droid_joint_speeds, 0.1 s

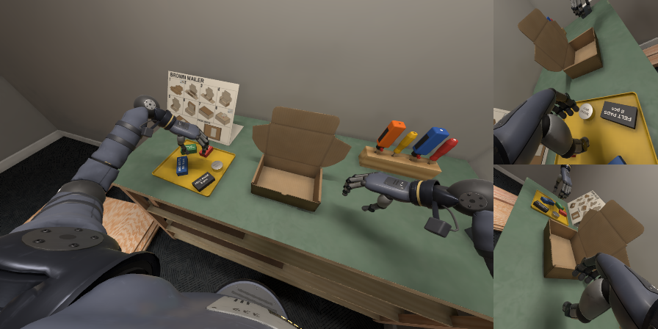R joints 23 52 -17 116 82 -71 -25, 474 -209 1023, 8 16 -98, 50 85 18, 49, tips 15 14 124, 21 79 125, 4 79 126, -12 79 121, -27 82 109. L joints 30 54 -10 87 90 -90 -57, 511 382 1008, 1 -3 -100, -40 92 -3, 50, tips 15 -14 124, 21 -79 125, 4 -79 125, -13 -80 121, -28 -82 109. Torso joints 766. Base. Head 19 49. Camera 124 26 1475, 62 22 -75, 33 -94 0

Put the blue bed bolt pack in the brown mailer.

[0.00, 0.00, 0.00, 0.00, 0.00, 0.00, 0.00, 0.49, 0.000, 0.000, 0.000, 0.000, 0.000, 0.000, 0.000, 0.000, 0.000, 0.000, 0.000, 0.000, 0.000, 0.000, 0.000, -0.23, 0.20, 0.27, -0.42, 0.09, 0.10, -0.28, 0.48, 0.000, 0.000, 0.000, 0.000, 0.000, 0.000, 0.000, 0.000, 0.000, 0.000, 0.000, 0.000, 0.000, 0.000, 0.000, 0.000, 0.000, 0.000, 0.00, 0.00, 0.00]
